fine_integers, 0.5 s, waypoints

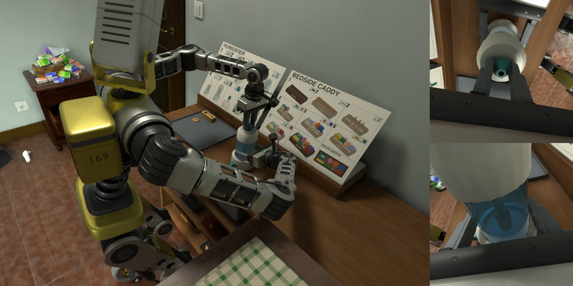R 478 7 76, -16 94 -30, 99 17 0, 75. L 478 10 192, 0 0 -100, -99 -14 0, 25. Base. Camera -99 -660 759, 43 67 -60, 87 -50 6
47793,677,7586,-12873,-15203,-9381,7522,47775,1020,19182,23745,-20562,82,2456,0,0,0

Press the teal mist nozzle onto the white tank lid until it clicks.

47886,120,7589,-12906,-15331,-9396,9795,47784,1009,19792,23747,-20566,86,3866,-1,-2,-3
